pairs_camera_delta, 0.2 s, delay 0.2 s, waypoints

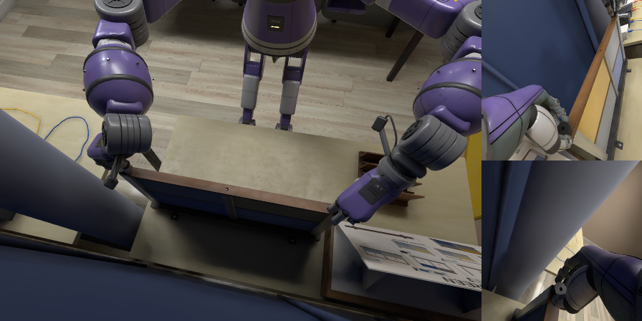R -289 16 651, 4 42 91, -93 -31 18, 18, tips 15 30 124, 24 63 125, 6 64 125, -10 43 56. L 222 104 590, 4 42 91, 78 -58 23, 20, tips 15 -28 124, 24 -63 126, 6 -62 125, -10 -44 56. Base. Camera 1657, -4 -42 -91

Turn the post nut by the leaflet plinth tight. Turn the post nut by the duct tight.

R: position x=+0 y=+0 z=+1 rotation rx=-1.0 ry=-11.0 rz=-23.8 grip=+6 thumb thumb_x=+0 thumb_y=-4 thumb_z=+0 index index_x=+0 index_y=+4 index_z=+0 middle middle_x=+0 middle_y=+4 middle_z=+0 ring ring_x=+0 ring_y=-1 ring_z=+1 | L: position x=+0 y=+0 z=+1 rotation rx=-0.8 ry=-9.9 rz=-21.6 grip=+7 thumb thumb_x=+0 thumb_y=+4 thumb_z=-1 index index_x=+0 index_y=-5 index_z=+0 middle middle_x=+0 middle_y=-5 middle_z=+0 ring ring_x=+0 ring_y=+1 ring_z=+0 | base forward=+0 left=+0 turn_left=+0.0
